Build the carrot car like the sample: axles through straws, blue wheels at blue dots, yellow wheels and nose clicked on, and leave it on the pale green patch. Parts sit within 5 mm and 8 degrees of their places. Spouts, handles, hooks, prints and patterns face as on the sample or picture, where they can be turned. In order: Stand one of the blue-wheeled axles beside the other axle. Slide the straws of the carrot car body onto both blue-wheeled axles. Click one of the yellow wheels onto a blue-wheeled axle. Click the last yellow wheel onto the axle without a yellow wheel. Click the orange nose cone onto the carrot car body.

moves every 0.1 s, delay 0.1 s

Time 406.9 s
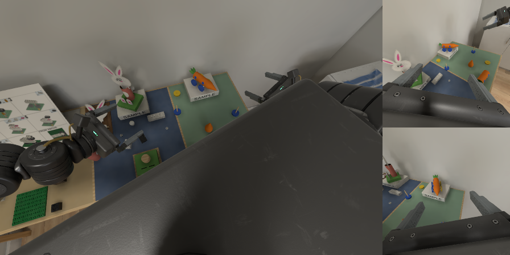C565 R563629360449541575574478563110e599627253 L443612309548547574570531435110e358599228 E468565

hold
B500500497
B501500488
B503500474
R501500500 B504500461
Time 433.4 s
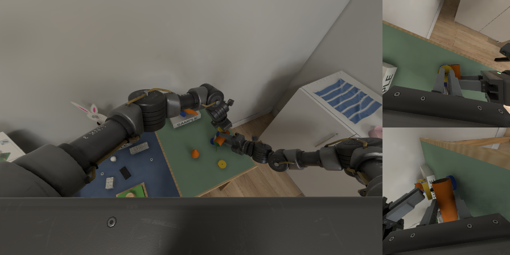C558 R535686346432543559533590472040e617607288 L537675356530593520556499417010e463590318 E500558

L500507500
L500508500
L499511500
L499512500
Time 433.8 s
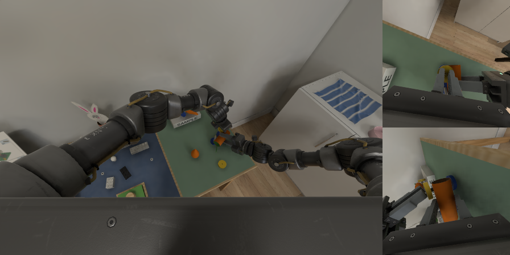C558 R536686347432543559533590472040e618607288 L537677357530593520556500417010e464590318 E500558

R499501500
hold
hold
L499500500
L499487500499500500540
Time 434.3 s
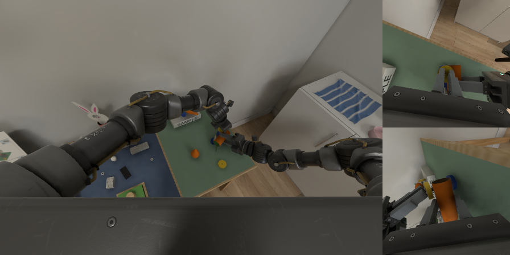C558 R535686347432543559533590472040e618607289 L537677357530593520556500417010e464591318 E500558

L500467501499500500540
L500451498500500500540
L498448486500500500534
L496456473
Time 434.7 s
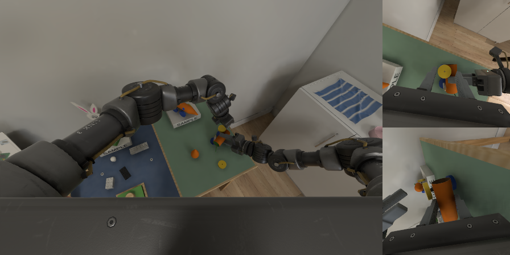C558 R535686346432543559533590472040e617607288 L537663356530593520556499417052e460585321 E500558

R500500500 L494474459
L493489449499500501500
L492498442e492508499
L493500441e498498501
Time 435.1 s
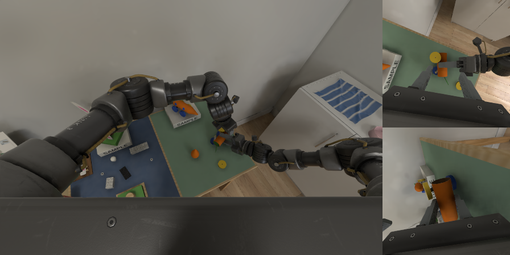C558 R535686346432543559533590472040e618607288 L534654339530594519556499417064e454583324 E500558

L492507442e503495501
L492517445e505510495
L494532458e503528488
L496546470499500501500
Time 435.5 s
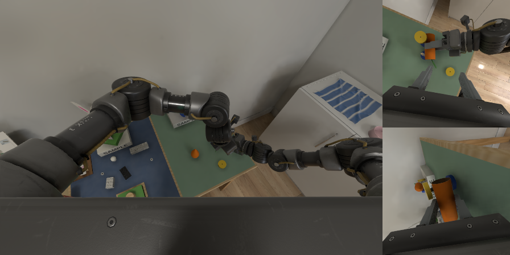C558 R535686346432543559533590472040e617607288 L531658318529594519556500417064e453584324 E500558

L497553481
L499553486
L501544491
L502532496
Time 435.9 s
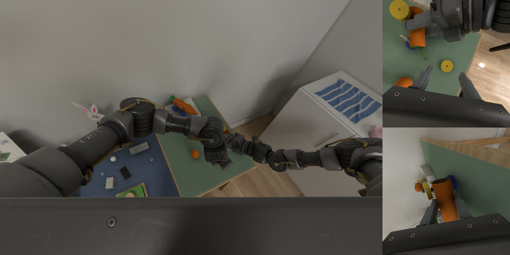C558 R535686346432543559533590472040e618607288 L531678311528594519556500417064e453598318 E500558

L502517499
hold
L500501500
L500500500500499500500
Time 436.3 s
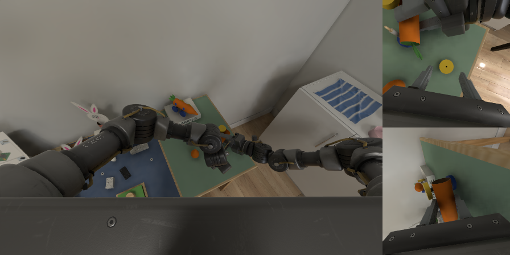C558 R535686346432543559533590472040e617607288 L531684310528594519556500417064e453602315 E500558

hold
hold
hold
L503509502
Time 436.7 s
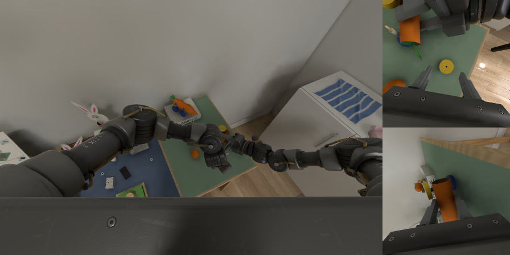C558 R535686346432543559533590472040e617607288 L531684310528594519557500418064e454602315 E500558

L506517504
L507521504
L506518504
L504514503
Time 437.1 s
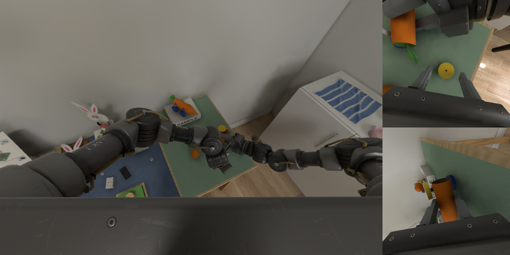C558 R535686346432543559533590472040e617607288 L533690312528594519557500418064e455604313 E500558

L503509501
hold
L500501500
hold
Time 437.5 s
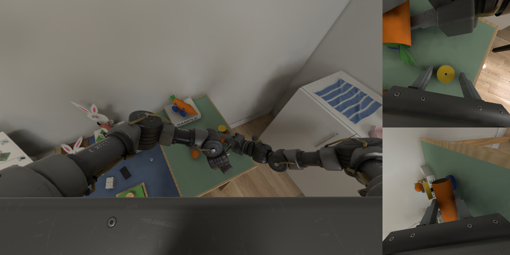C558 R535686346432543559533590472040e617607288 L534694312528594519557500418064e457606311 E500558

L500500501500500500468
hold
L500500500
hold
hold
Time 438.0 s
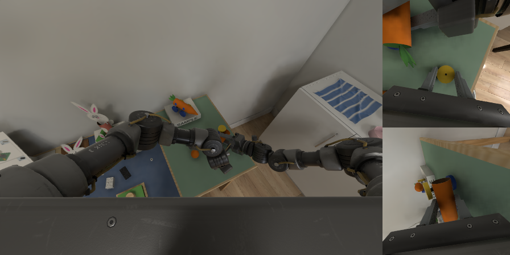C558 R535686346432543559533590472040e617607288 L535694312528594519557500418041e457606311 E500558

hold
L499494501
L499485502
L498472508500501500500
L497461515500502500500
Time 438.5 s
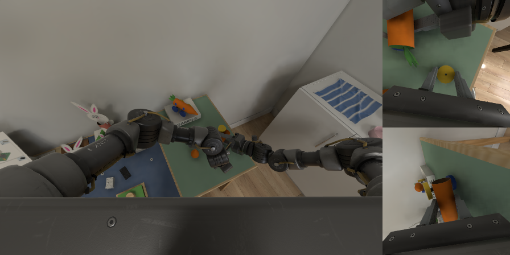C558 R535686346432543559533590472040e617607288 L534690313528594519557500418041e456605312 E500558

L495456524500503500500
L492457531500504500500
L490468539500504500500
L489480547500504500500
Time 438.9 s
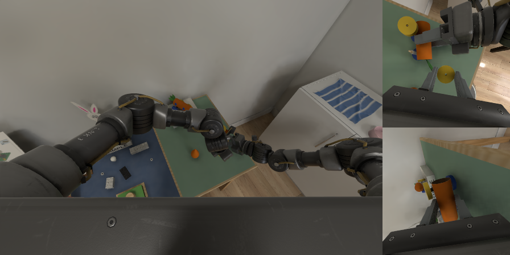C558 R535686346432543559533590472040e617607288 L532674322529594518553500415041e453595319 E500558

L488493551500503501500
L489498551500503500500
L491504539
L495510522
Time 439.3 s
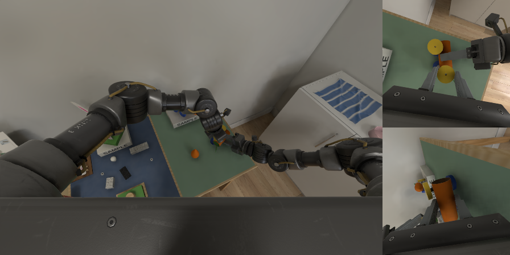C558 R535686346432543559533590472040e617607288 L528671342529594516549500413041e449587324 E500558

L498513507501501500500
L500510500
L500505499
hold
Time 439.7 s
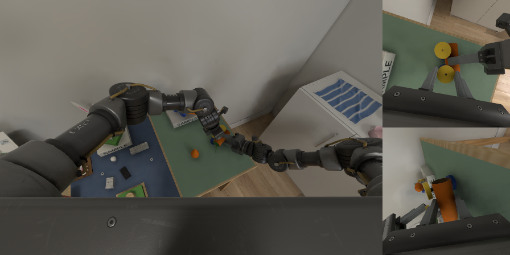C558 R535686346432543559533590472040e617607288 L527675345530594517548500412041e449588323 E500558

hold
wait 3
L500499500499500500500
L500498500498501500500
L500498500498502500500
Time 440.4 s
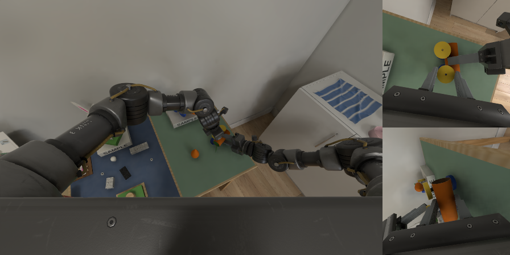C558 R535686346432543559533590472040e617607288 L527675345530594516548499412041e449589323 E500558

L499500500
L499502500
L499505501
L500506501
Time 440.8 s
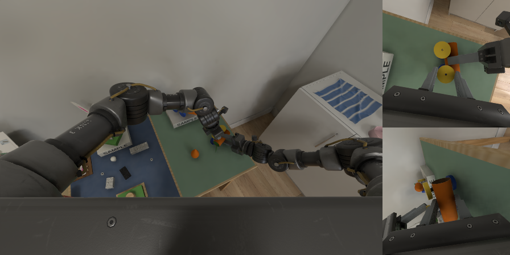C558 R535686346432543559533590472040e617607288 L527675345530594514547498412041e449588323 E500558

L500506500
L500504499
hold
hold
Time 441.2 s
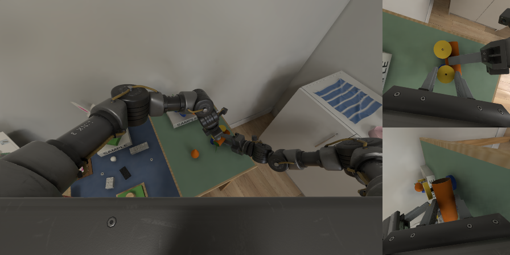C558 R535686346432543559533590472040e617607288 L527677345530594514547498412041e450590323 E500558

L500500500
hold
L500500500500500500510
hold
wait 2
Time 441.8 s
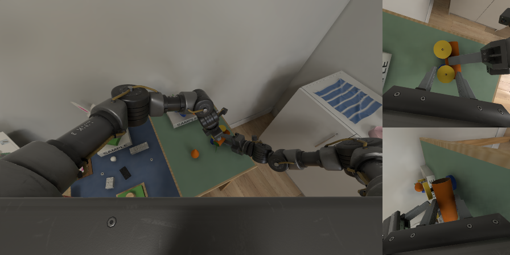C558 R535686346432543559533590472040e617607288 L527677345530594514547498412051e450590323 E500558

hold
L499495500
L499491500500500500460
L500492501
hold
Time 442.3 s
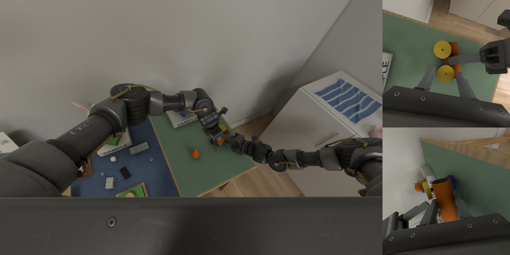C558 R535686346432543559533590472040e617607288 L527676345530594514547498412051e449589323 E500558

hold
L500501500
L500503500
L500505500
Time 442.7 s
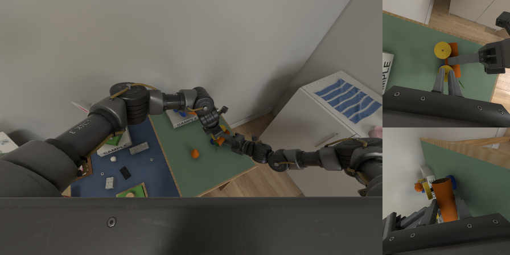C558 R535686346432543559533590472040e617607288 L527675346530594514547498412011e450588323 E500558

L500506500
L500507500
L500510499
L500512500
